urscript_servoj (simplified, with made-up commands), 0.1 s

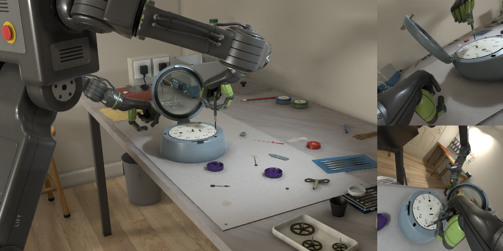R joints 60 48 -72 76 116 -75 -92, 461 -212 130, 0 12 -99, -31 94 11, 0, tips 17 35 107, 19 53 108, 7 45 63, -10 43 56, -22 41 51. L joints 49 40 -97 98 -13 -25 93, 449 45 25, 16 -34 -93, -83 47 -31, 3, tips 17 -34 107, 18 -60 107, 6 -43 74, -10 -40 66, -21 -39 59. Torso joints 472. Base. Camera -638 -989 554, 74 59 -33, 61 -79 -4
right: servoj([1.0452, 0.8368, -1.2579, 1.3349, 2.0275, -1.3125, -1.6030])
right: rq_move(255)
right: set_thumb([0.017, 0.035, 0.107])
right: set_index([0.019, 0.053, 0.108])
right: set_middle([0.007, 0.045, 0.063])
right: set_ring([-0.010, 0.043, 0.056])
right: set_little([-0.022, 0.041, 0.051])
left: servoj([0.8586, 0.7037, -1.6854, 1.7184, -0.2339, -0.4410, 1.6157])
left: rq_move(248)
left: set_thumb([0.017, -0.034, 0.107])
left: set_index([0.018, -0.060, 0.107])
left: set_middle([0.006, -0.043, 0.074])
left: set_ring([-0.010, -0.040, 0.066])
left: set_little([-0.021, -0.039, 0.059])
set_torso([0.472])
set_base([0.000, 0.000, 0.0000])

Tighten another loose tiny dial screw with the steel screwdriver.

right: servoj([1.1431, 0.6535, -1.3307, 1.1027, 1.9932, -1.6493, -1.9698])
right: set_thumb([0.019, 0.048, 0.100])
right: set_index([0.022, 0.040, 0.099])
right: set_ring([-0.011, 0.043, 0.056])
right: set_little([-0.021, 0.041, 0.052])
left: servoj([0.8574, 0.7045, -1.6845, 1.7199, -0.2357, -0.4410, 1.6162])
left: rq_move(247)
left: set_middle([0.006, -0.043, 0.073])
set_base([0.000, 0.000, -0.0001])
